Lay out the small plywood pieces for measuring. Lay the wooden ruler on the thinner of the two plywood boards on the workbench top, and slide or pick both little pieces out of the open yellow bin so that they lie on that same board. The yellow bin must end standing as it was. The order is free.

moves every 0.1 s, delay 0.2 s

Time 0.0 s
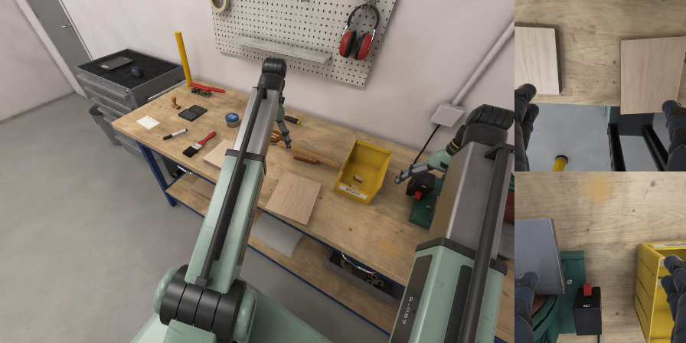C548 R623635350500600500416500555126t500425646i512574647m488574647e610581329 L506630405500600500584500446126t500575645i512426647m488426647e500577382

R500499500 L500499500
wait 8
Rt500501500i500499500m500499500 L500500500500501500500t500499500i500501500m500501500
R497500503t500512500i500488500m500488500 L503502504501505500500t500488500i500512500m500512500
R494501507 L505506510502510500500t500488500i500512500m500512500
R490502513500501500500t500510499i500490499m500490499 L509510518504517501500t500490500i500511500m500511500
R487502517t500507499i500490499m500490499 L512513523505523501500t500493500i500511500m500511500
R484503521t500506500i500489500m500489500 L514515527506527502500t500494500i500511500m500511500
R482504523501501500500t500506500i500488500m500488500 L515516529506529502500t500494500i500511500m500511500
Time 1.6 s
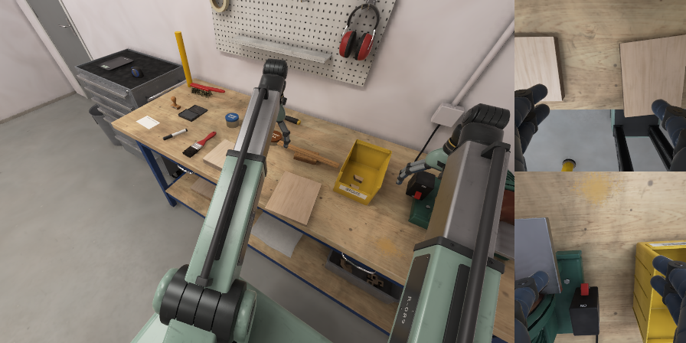C548 R621636352500600500416500555105t500438646i512560647m488560647e608582332 L508632408500600502577502436105t500562646i512440647m488440647e502579384

R480504525501502500500t500506500i500488500m500488500 L515517530506530503500t500494499i500511499m500511499
R480504526t500507500i500488500m500488500 L515517530506530503500t500493499i500511494m500511494
R479504527t500508500i500488500m500488500 L515517530506529504500t500492499i500512489m500512489
R480504527500501500500t500509500i500489500m500489500 L515517530506529504500t500491499i500511486m500511486
R479504527501502500500t500509500i500495500m500495500 L515517530506529505500t500491495i500504493m500504493
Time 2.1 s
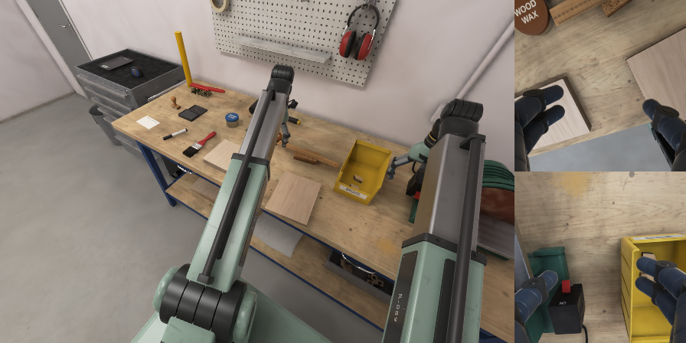C548 R613638362500600500418500557077t500448646i512542647m488542647e601583341 L514639420499599511544510411076t500552645i512459643m488459643e508585391

R480504526t500509500i500496500m500496500 L515518530506530505500t500491492i500503495m500503495
R479504526501502500500t500509500i500498500m500498500 L515517530506530506500t500490488i500501497m500501497
R480504526t500503500i500496500m500496500 L515517530506529506500t500495494
R480505526t500511498i500490498m500490498 L515517530506529507500t500498495
R481506525500501500500t500504500i500497500m500497500 L515518529506529507500t500498496
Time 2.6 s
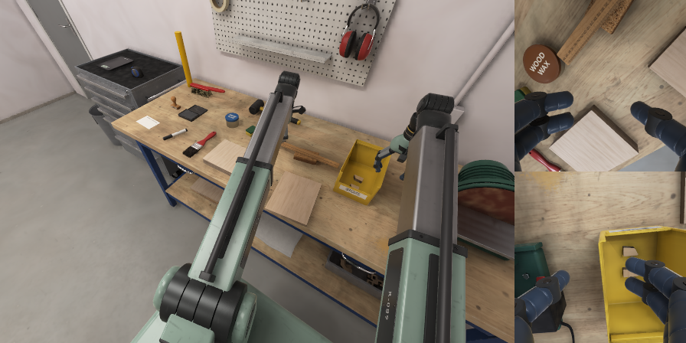C548 R605640373500600501419500558055t500462646i512533647m488533647e595585351 L520646433498598519504519402051t500536635i512468631m488468631e514592399

R482508523501502500500i500503500m500503500 L515519529506529508500t500498499i500501500m500501500
R485509521 L515519529506528508500t500497502i500504499m500504499
R488511518 L514521527506525508500t500499499i500501500m500501500
R491512514 L513523524505522507500i500499500m500499500
R495513510 L509524518504516505500
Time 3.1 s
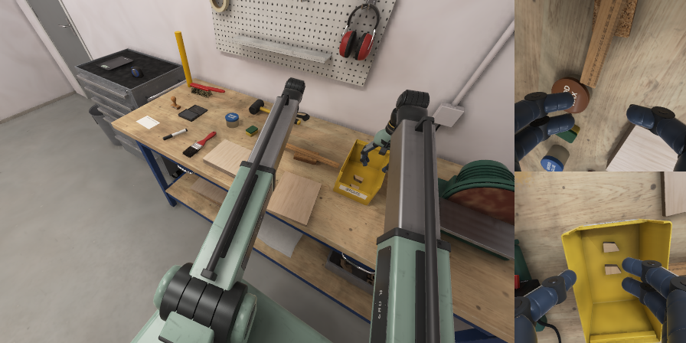C548 R598643383501600501420500560049t500466646i512532646m488532646e589587359 L526654445497596528463524410046t500533633i512470630m488470630e520600406

R498512506 L506522512502510504500
R499508503 L503515506501505502500
hold
hold
hold
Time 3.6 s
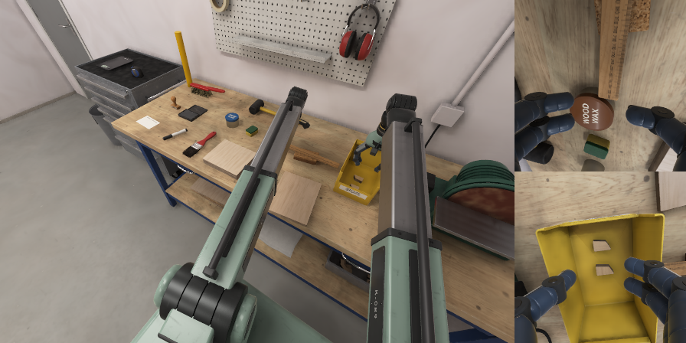C548 R596648387501600502420499560050t500466646i512533646m488533646e588591362 L529663452496595532445525420048t500533630i512468630m488468630e522607409

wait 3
R500498499 L500498499
L500497499
hold
L500498499
hold
hold
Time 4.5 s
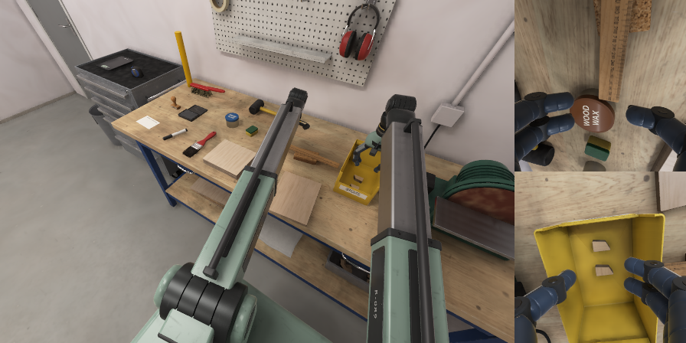C548 R596648387501600502420499560050t500466646i512533646m488533646e588591362 L529663452496595532445525420048t500533630i512468630m488468630e522607409

L500512500
L500525500
L501539501
L501543501
L501540501
L500532499499500500500
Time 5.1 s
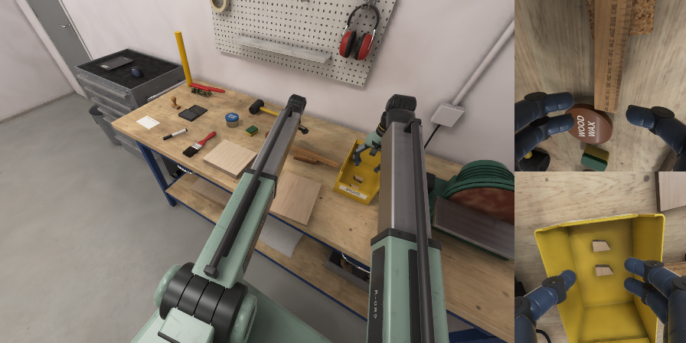C548 R596648387501600502420499560050t500466646i512533646m488533646e588591362 L529673452496595532445525420048t500533630i512468630m488468630e522616409

L498519495497497500500
L495508489494493499500
L493501483492487497500
L492498480490483496500
L493497479489481495500
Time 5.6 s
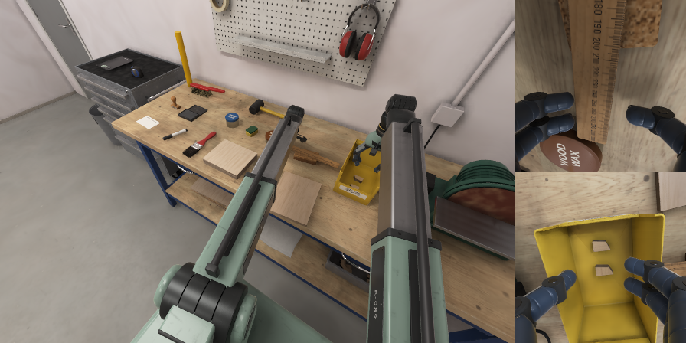C548 R596648386501600502420499560050t500466646i512533646m488533646e588591362 L528682450495596527451521416048t500533630i512468630m488468630e522622410

L494497479488481494500
L495497479488481494500
L496497479488482494500
L498497482490484495500
L499497486492488496500
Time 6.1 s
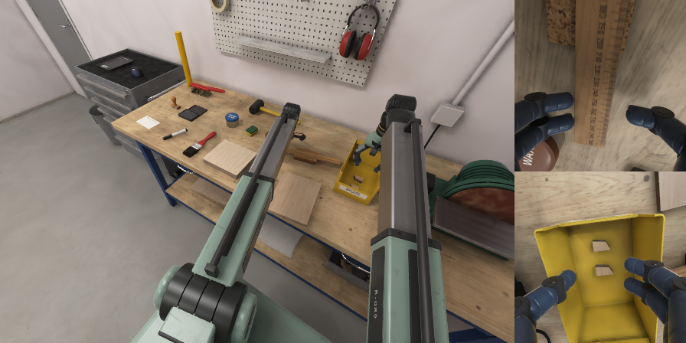C548 R596648387501600502420499560050t500466646i512533646m488533646e588591362 L526681441498599510476509403048t500533630i512468630m488468630e518620411

L499498491495492498500
hold
hold
hold
hold
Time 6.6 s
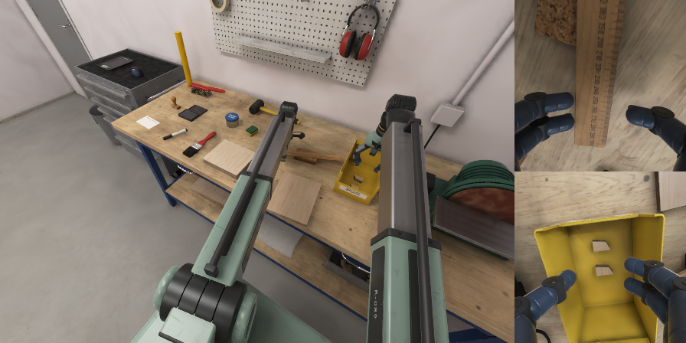C548 R596648387501600502420499560050t500466646i512533646m488533646e588591362 L525681437501600503488503401048t500533630i512468630m488468630e517620411

R501510500 Lt500489499i500512500m500512500
R501523502
R502540503499500500500 Lt500488499i500512500m500512500
R501550505 Lt500494500i500510500m500510500
R501556504 Lt500501499i500501499m500501499
R500557503 Li500500498
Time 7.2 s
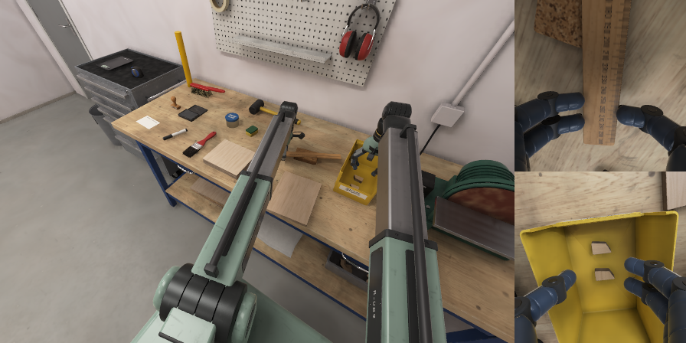C548 R597658388500600501420500560050t500466646i512533646m488533646e588600363 L525681437501600503488503401027t500523631i512479631m488479632e517620411

R501552502 Lt500500497
R501545501 Lt500496499i500504499m500503499
R500535501
R500526500 Lm500504499
R500515500 Lt500495498
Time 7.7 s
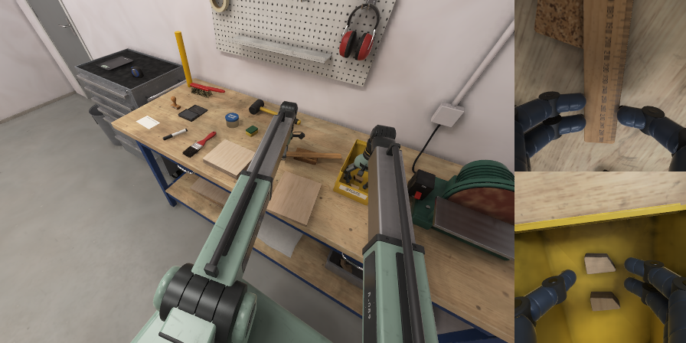C548 R597679389500600500420500560050t500466646i512533646m488533646e589618364 L525681437501600503488503401028t500524629i512479630m488479630e517620411

Li500505499m500504499
Lt500494497m500505498
hold
Ri500500501 Lt500493497i500506498m500506498
hold
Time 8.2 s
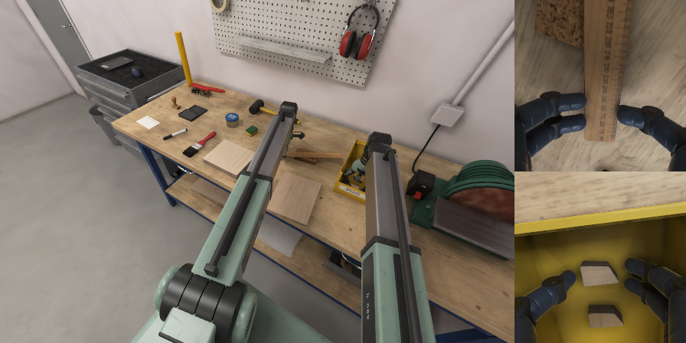C548 R597683389501600501420500560050t500466646i512533646m488533646e589621364 L525681437501600503488503401027t500524629i512480631m488480631e517620411

hold
Lt500491496i500507497m500507497
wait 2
Rt500505500i500495500m500496500 L500490500
L498481499500502500500
Rt500505500m500496500 L489475496500508500500t500492496
Rt500505500i500495500m500496500 L479477491499515500500m500506497
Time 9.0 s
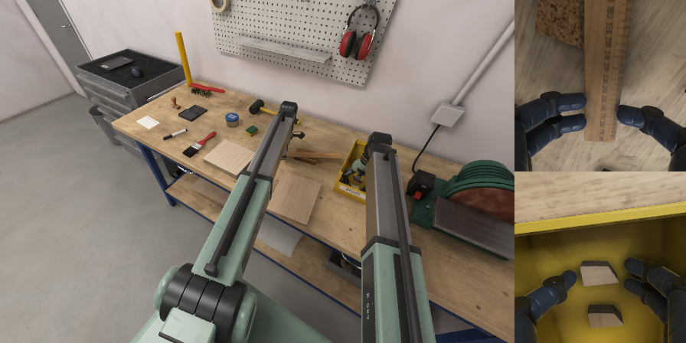C548 R597683389500600501420500560045t500469646i512531647m488530646e589621364 L525679437501600503487503401027t500524630i512480631m488480631e517618411

Rt500505500i500495500m500496500 L471485487499521500500t500493497
Rt500505500i500495500m500496500 L470493484499524500500t500495497i500501500m500508496
Rt500505500i500495500m500496500 L473498483500525500500
Rt500505500i500495500m500496500 L480499483500525501500t500494498i500501501m500511496
Rt500506500i500495500m500496500 L488500484500525501500
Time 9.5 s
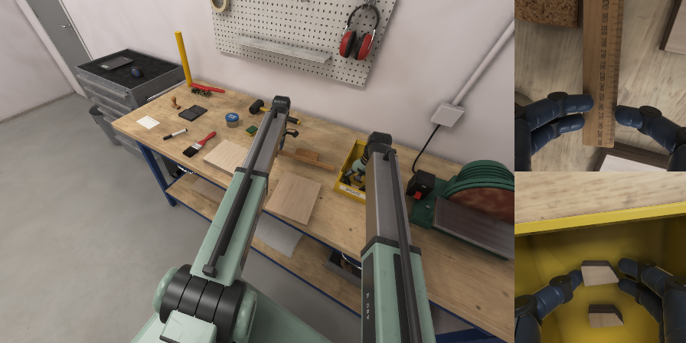C548 R597682389501600501420500560033t500474646i512525646m488525646e589621364 L515673432501600502461502408023t500522629i512486628m488478632e508613407

Rt500506500i500495500m500496500 L494500484499525501500
Rt500501500i500499500m500496501 L500500484499525501500
Ri500500499m500496501 L504500483499526500500
Rm500495500 L508500483499526500500
Rm500494500 L511500483499526500500
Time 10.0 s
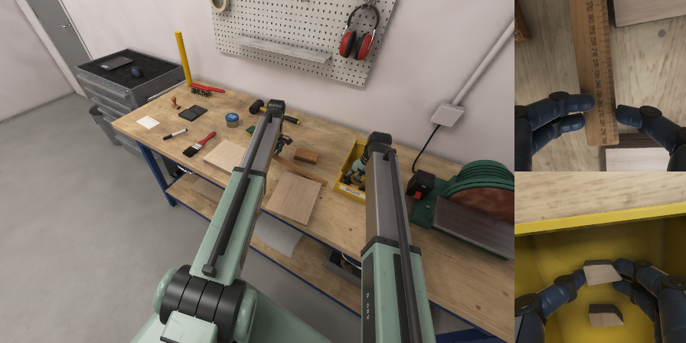C548 R597682389501600501420500560027t500477646i512522647m488519647e589621365 L513674426501600501432501427023t500523630i512487629m488478632e505614401

Ri500501500m500494499 L514500483500525500500t500494498i500502500
Rm500494500 L515500483500525500500t500496499i500503499m500503500
Rm500494500 L516500483500525500500t500502502i500499501m500498502
Rm500495500 L513499487500520501500t500501503i500498502m500497503
Rm500494500 L509499492500513501500
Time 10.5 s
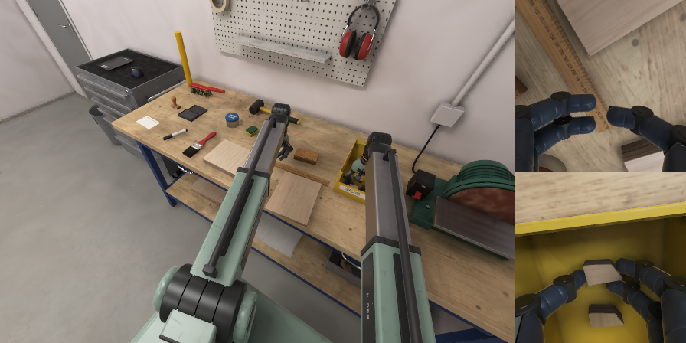C548 R597682389501600501420500560024t500477646i512524646m488512647e589621365 L518674419501600500410501456009t500515627i512489629m488489629e509614395

Rm500494500 Lt500499501m500499501
Rt500503499i500499500m500499499 Li500499500
Rt500507498i500496499m500497498
Rt500511496i500493498m500495496
R500499500t500511497i500491498m500494497
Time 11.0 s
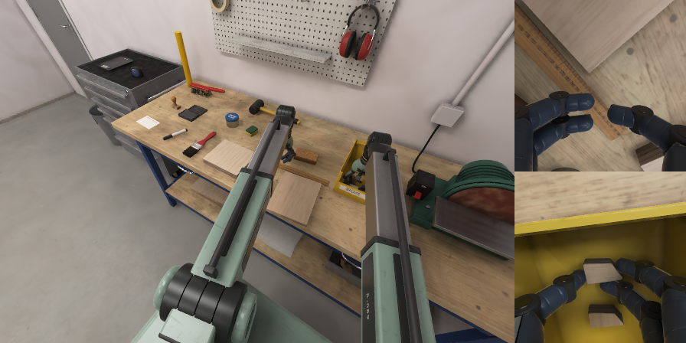C548 R597683389501600501420500560020t500478645i512524646m488507646e589621364 L520674417500600500406500466012t500515630i512486630m488486631e511614393

hold
Rt500509497i500490498m500498500
Ri500489497
Rt500509497i500488497
L501499500500498500500t500510500i500489500m500489500
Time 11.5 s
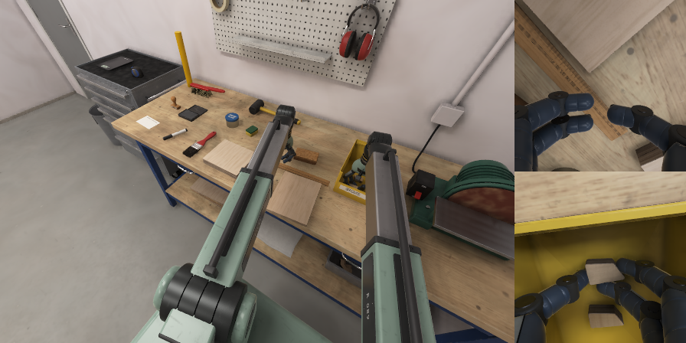C548 R597683389500600501420500560015t500481645i512524646m488503645e589621364 L520674417500600500406500466012t500515630i512486630m488486631e511614393

L502499502500495500500t500518501i500482500m500482500
L503498504500488500500
L504498506500480500500
L505498508500472500500
L505498508500467500500
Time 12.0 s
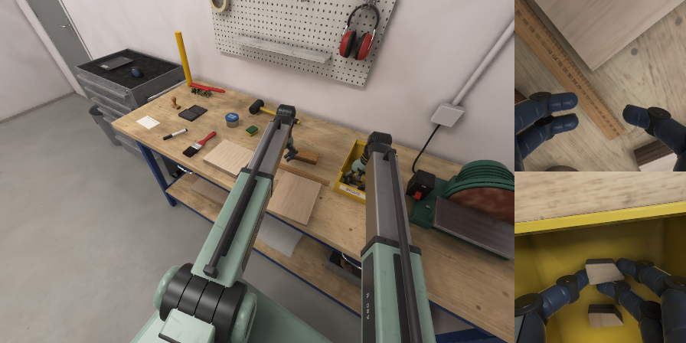C548 R597683389501600501420500560015t500481645i512524646m488503645e589621364 L520674418500600500410500456046t500532631i512469631m488469631e512614394

L506498509500466500500t500500499
L505498508500468500500
L505498507500472500500
Rm500500501 L504498506500476500500
L503498504500482500500
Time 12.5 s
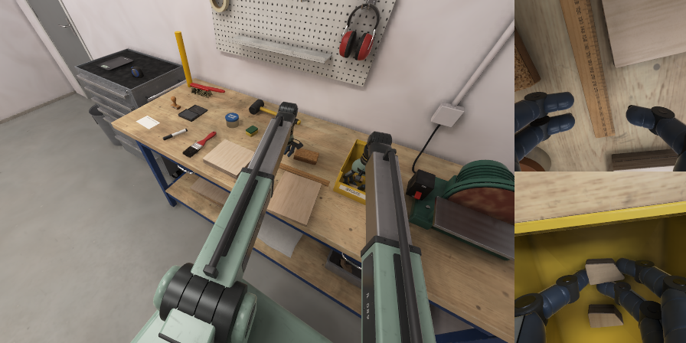C548 R597683389501600501420500560015t500481645i512524646m488503645e589621364 L523673422500600500438500422048t500533630i512468631m488468631e514613398

hold
hold
hold
hold
L500509500
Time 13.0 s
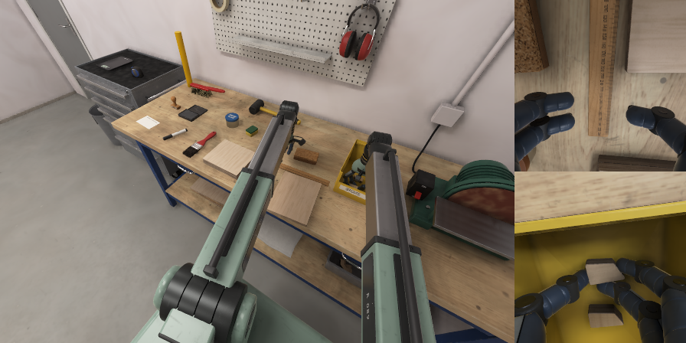C548 R597682389501600501420500560015t500481645i512524646m488503646e589621364 L523673423500600500451500413048t500533630i512468631m488468631e515613399

L501520500
Ri500487496 L501531500
L501535499
L500531499
L500524499
L500514499
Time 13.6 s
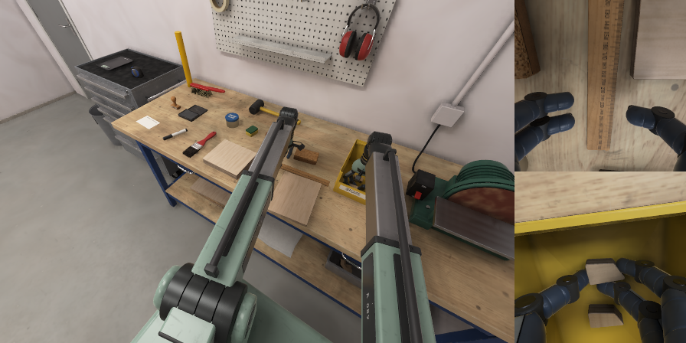C548 R597683389501600501420500560015t500481645i512524646m488503646e589621364 L524683423500600500451500413048t500533630i512468631m488468631e515622399

hold
hold
hold
Lt500489500i500512500m500512500
hold
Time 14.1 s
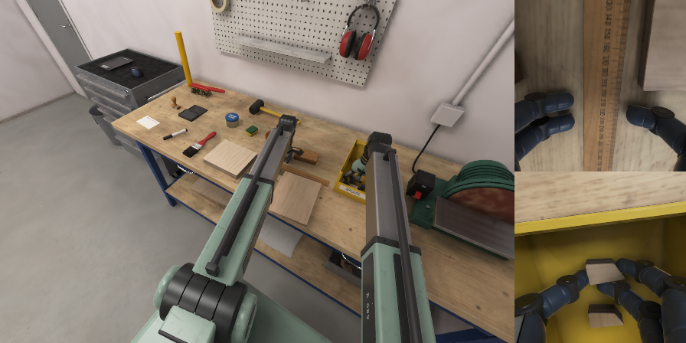C548 R597683389501600501420500560015t500481645i512524646m488503646e589621364 L524688423500600500451500413048t500533630i512468630m488468630e515625399

Lt500487500i500512500m500512500
L500500500t500491500i500510500m500510500
Lt500503499i500501499m500501499
Lt500501497i500502498m500502498
hold
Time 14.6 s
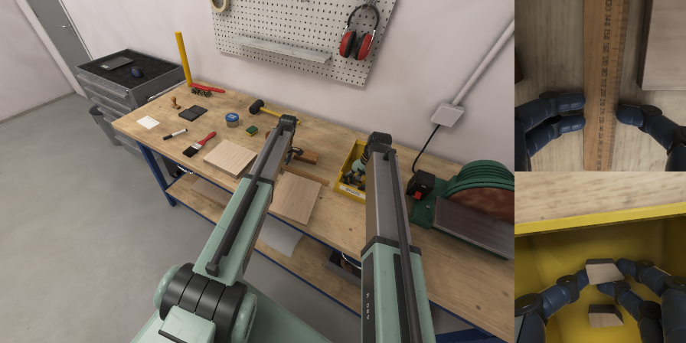C548 R597682389501600501420500560015t500481645i512524646m488503646e589621365 L524687423500600500451500413028t500524631i512479632m488479631e515625399

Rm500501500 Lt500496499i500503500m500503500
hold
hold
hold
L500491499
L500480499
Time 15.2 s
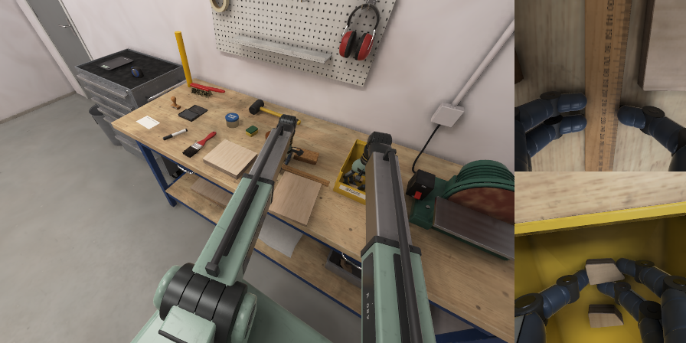C548 R597683389501600501420500560015t500481645i512524646m488503645e589621365 L524688423500600500451500413028t500525629i512480631m488480630e515625399

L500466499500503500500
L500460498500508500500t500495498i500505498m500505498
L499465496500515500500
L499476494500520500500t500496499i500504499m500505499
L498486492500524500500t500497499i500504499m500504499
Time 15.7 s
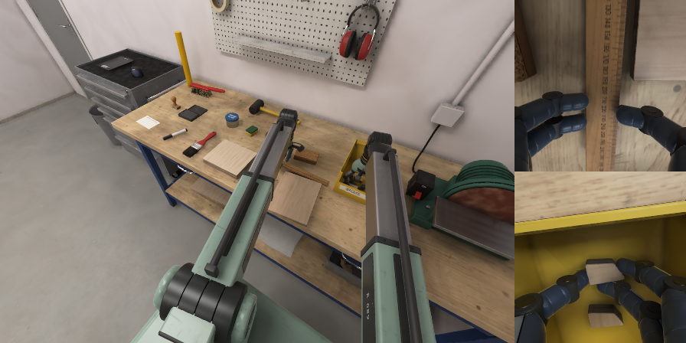C548 R597682389501600501420500560015t500481645i512524646m488503645e589621364 L523678422500600500447500415021t500521628i512483630m488483630e515616398

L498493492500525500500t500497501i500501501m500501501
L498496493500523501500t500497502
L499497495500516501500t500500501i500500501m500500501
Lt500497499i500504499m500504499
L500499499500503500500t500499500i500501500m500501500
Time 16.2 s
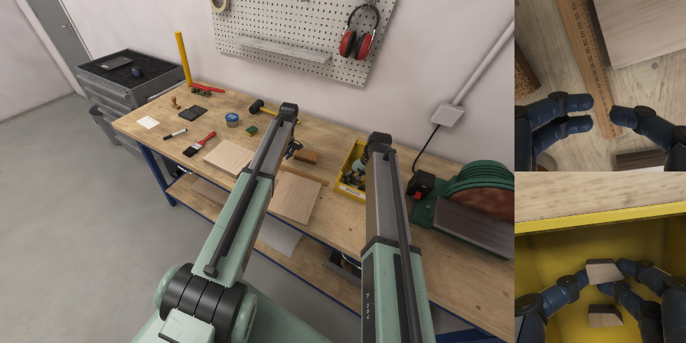C548 R597683389501600501420500560015t500481645i512524646m488503645e589621364 L523673420500600500423500436014t500516629i512486630m488486630e514613396

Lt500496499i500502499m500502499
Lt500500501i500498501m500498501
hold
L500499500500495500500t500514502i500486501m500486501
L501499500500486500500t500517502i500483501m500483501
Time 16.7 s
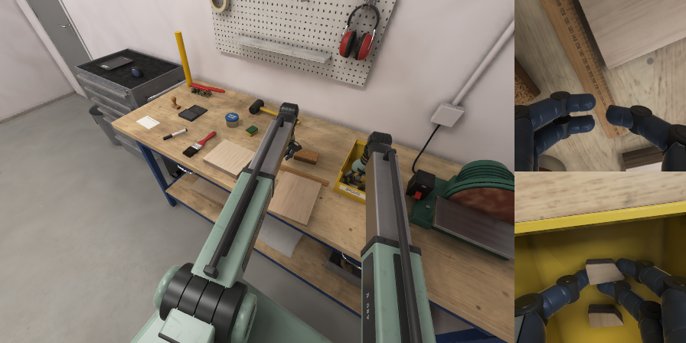C548 R597683389501600501420500560015t500481645i512524646m488503645e589621364 L523673420500600500420500440011t500515629i512487630m488487630e514613396

L502499501500477500500i500486500m500486500
L503499502500472500500
L503499502500473500500
L502499502500476500500
L501499501500482500500t500500499
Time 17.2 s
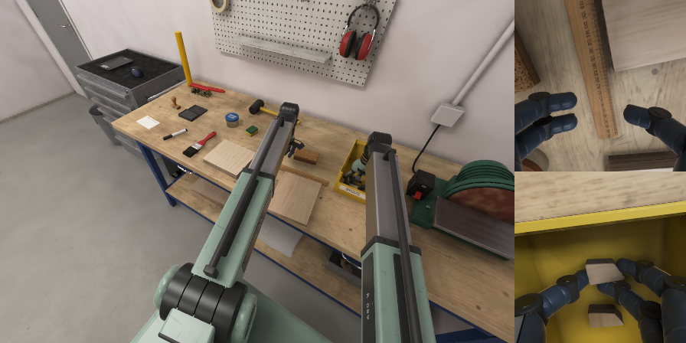C548 R597683389501600501420500560015t500481645i512524646m488503645e589621364 L523673420500600500440500420044t500531631i512470631m488470631e515613396

L501499501
hold
hold
hold
L500509499
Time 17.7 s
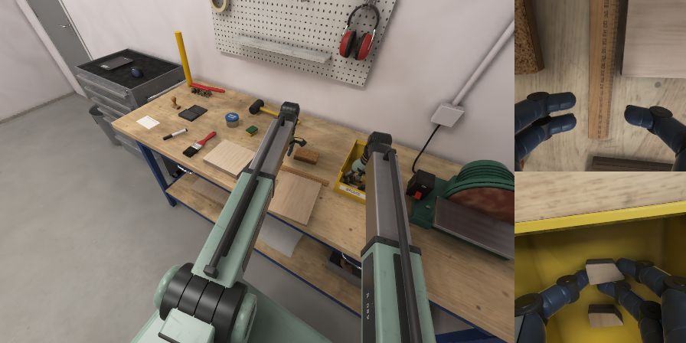C548 R597683389501600501420500560015t500481645i512524646m488503645e589621364 L524673421500600500453500412044t500531630i512470631m488470631e515613397

L500520499
L500531499
L501535499
L501531499
L501524499
L500514499
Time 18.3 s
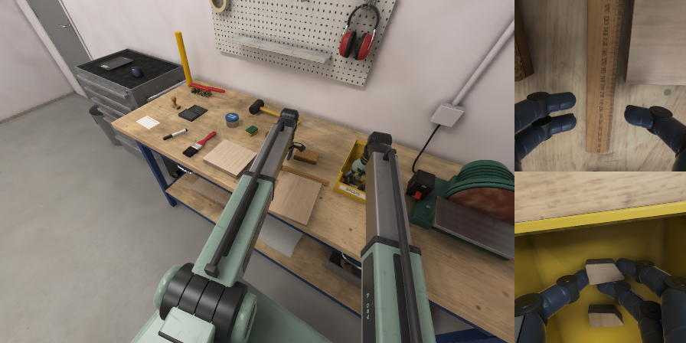C548 R597683389501600501420500560015t500481645i512524646m488503645e589621364 L524683421500600500453500412044t500531630i512470631m488470631e515622397

hold
hold
hold
Lt500494499i500505500m500505500
Lt500494500
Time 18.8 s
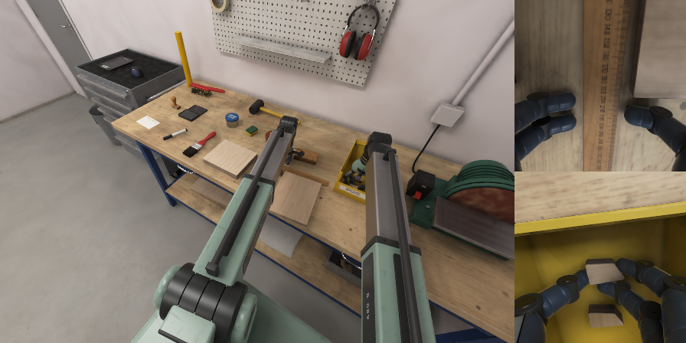C548 R597683389501600501420500560015t500481645i512524646m488503645e589621365 L524688421500600500453500412044t500531630i512470630m488470630e515625397

hold
Lt500497500i500505500m500505500
Li500505500m500505500
L500500500t500503500
Li500504500m500504500
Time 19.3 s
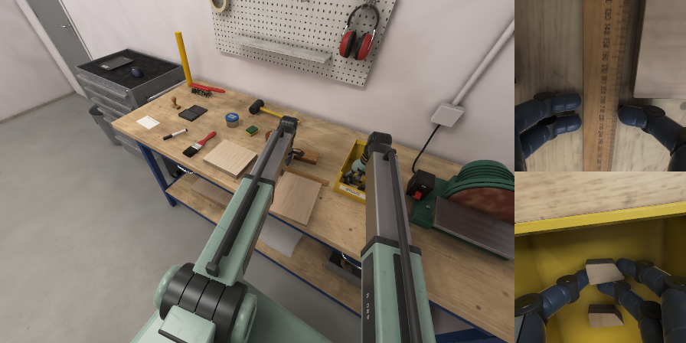C548 R597683389501600501420500560015t500481645i512524646m488503645e589621364 L524688421500600500453500412031t500525629i512477630m488477630e515625397

Li500504501m500504501
Li500504501m500504501
Li500504501m500504501
Li500505500m500505500
Li500499500m500505500
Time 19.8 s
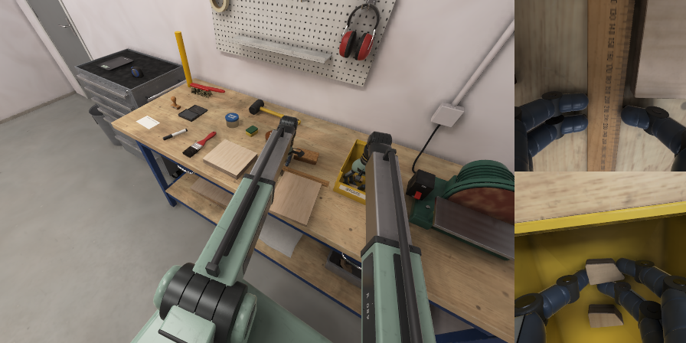C548 R597683389501600501420500560015t500481645i512524646m488503645e589621364 L524688421500600500453500412029t500528629i512482631m488482631e515625397

Lt500494499i500501499m500500499
Lt500492499i500502499m500501499
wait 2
L500500500m500503499
hold
L500499500
L500498500
L500496500
L500494500
L500492499t500495497i500504498m500504498
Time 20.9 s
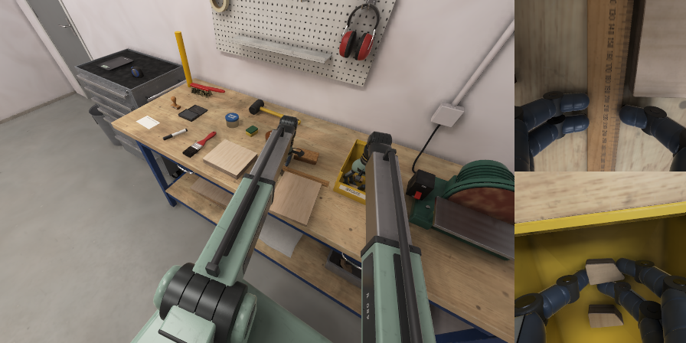C548 R597683389501600501420500560015t500481645i512524646m488503645e589621364 L524687421500600500453500412027t500526630i512482631m488482631e515625397

L500490499
L500487499t500494497i500505498m500505498
L500482500
L500475499500502500500
L501471499500505500500
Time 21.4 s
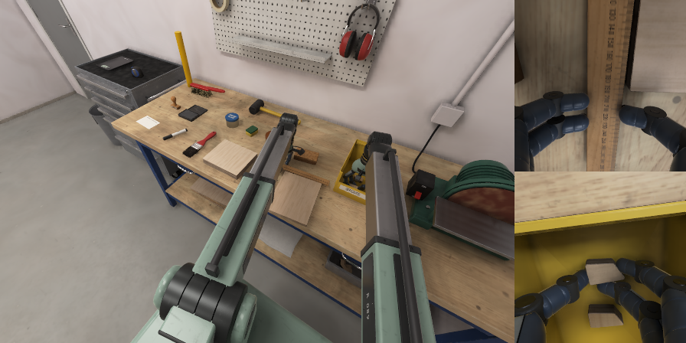C548 R597683389501600501420500560015t500481645i512524646m488503645e589621364 L524683421500600500453500412027t500526630i512482631m488482631e515622397

L501473497500511500500
L501480496500517500500
L501487496500521500500
L501492496500523500500
L501494496500524500500
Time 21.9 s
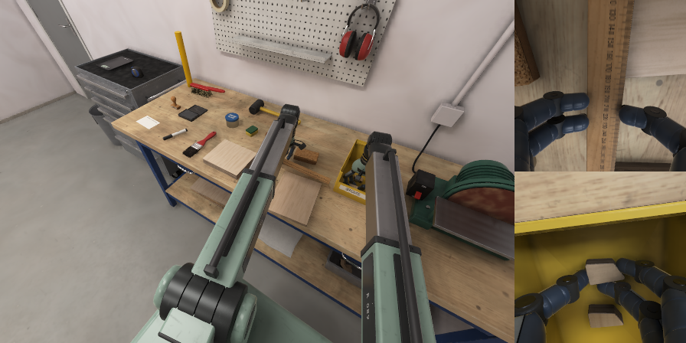C548 R597683389501600501420500560015t500481645i512524646m488503645e589621364 L524674420500600500440500420027t500526630i512482631m488482631e515614396

L501495495500524500500
L501496495500524500500
L501497495500524500500
L501498495500524500500
L501499496500524500500
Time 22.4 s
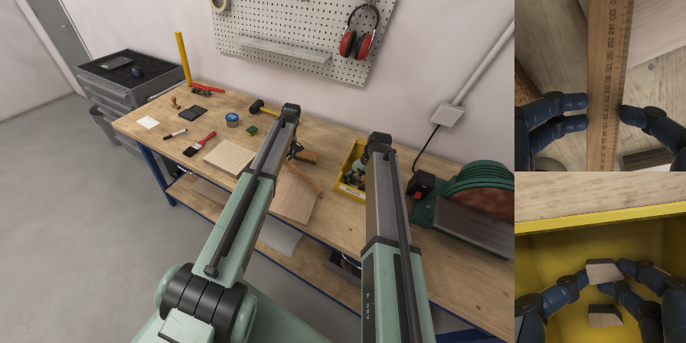C548 R597683389501600501420500560015t500481645i512524646m488503645e589621364 L524673418500600500417500445027t500526630i512482631m488482631e516613394

L501499495500523500500
L501499495500523500500
L501499494500523500500
L501499494500524500500
L501499493500524500500
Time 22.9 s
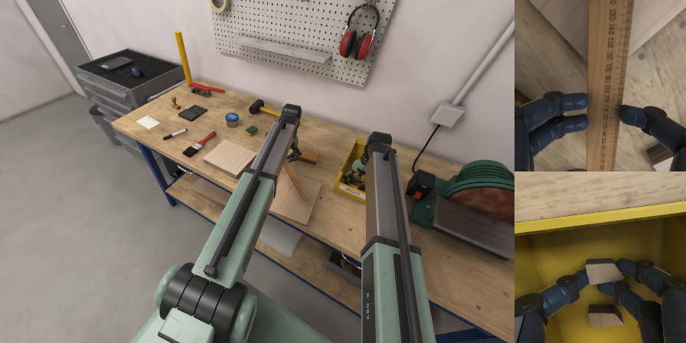C548 R597683389501600501420500560015t500481645i512524646m488503645e589621364 L525673416500600500403500475027t500526630i512482631m488482631e516613392

L501500493499524500500
L502500491499524500500
L502500490500524500500
L503500487500524500500
L504500484500523500500
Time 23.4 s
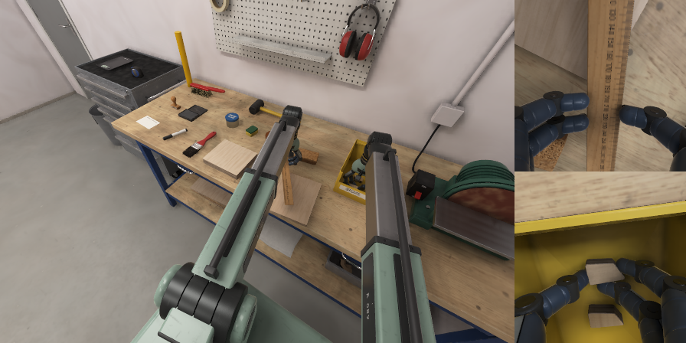C548 R597683389501600501420500560015t500481645i512524646m488503645e589621364 L525673413500600500400500509027t500526630i512482631m488482631e516613390

L506500476500522500500
L507502469500520500500
L507507466500516500500
L506514468500512500500
L505520476499508500500
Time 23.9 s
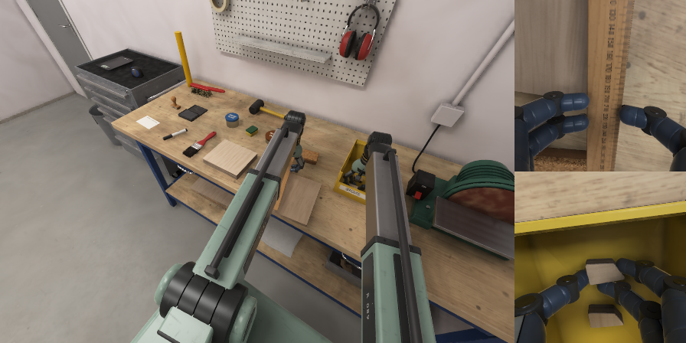C548 R597683389501600501420500560015t500481645i512524646m488503645e589621364 L527674404500600500408500538027t500526630i512482631m488482631e517614380

L503523485
L502521493
L501517497
L500511499
hold
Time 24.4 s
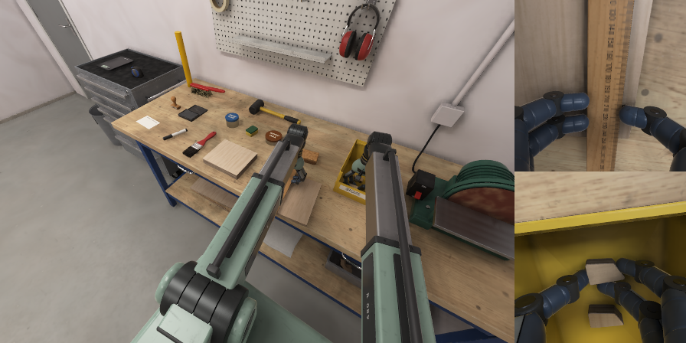C548 R597683389501600501420500560015t500481645i512524646m488503645e589621364 L529683397500600499411500545027t500526630i512482631m488482631e518621375

hold
hold
R500486499 L500500500501500500500t500497498i500503498m500502499
R499471497 Lt500500501i500501500m500501500
R499452496 Lt500502500i500498500m500498500
R498439494 L500500500500500500500t500504500i500495500m500495500
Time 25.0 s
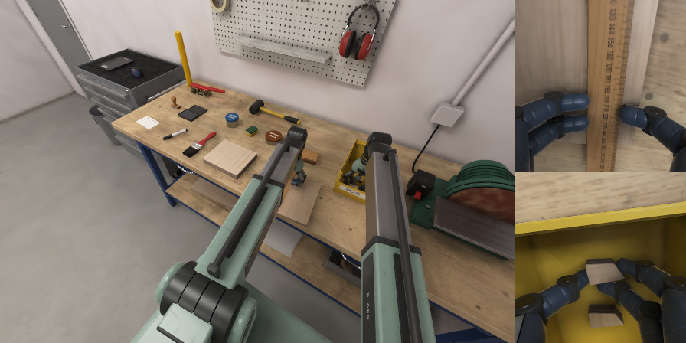C548 R597681389501600501420500560015t500481645i512524646m488503645e588618364 L529684398500600500411500545027t500526630i512482631m488482631e518622375

R496431494 Lt500510500i500486500m500486500
R491429492 L500497499t500510501m500488500
R476439490 L499488499i500492500m500492500
R459454487 L498476500t500504502
R444476485 L492462502t500497499
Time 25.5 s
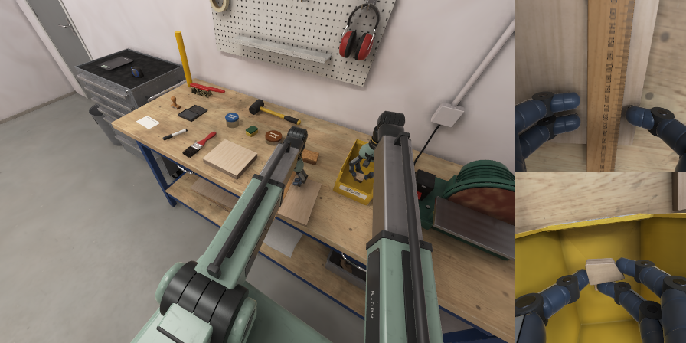C548 R595656386501600501420500560015t500481645i512524646m488503645e586596362 L529684398500600500411500545048t500536630i512470631m488470631e518621375

R435494485 L484453505t500495499
R432510485 L470454509
R432520486 L458461513
R434528486 L450470515
R437533486 L446475517t500499500
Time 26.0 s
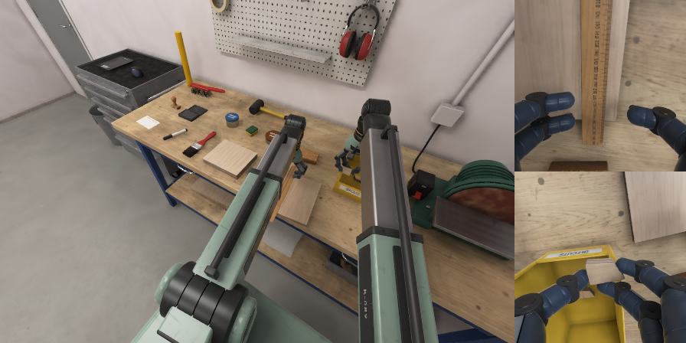C548 R572650381501600501420500560015t500481645i512524646m488503645e564594355 L523668399500600500411500545047t500533630i512469631m488469631e511608377

R442539487 L446479516
R448545489 L449481516
R461549492 L455483513
R474549494 L464486511
R487542496 L477491507
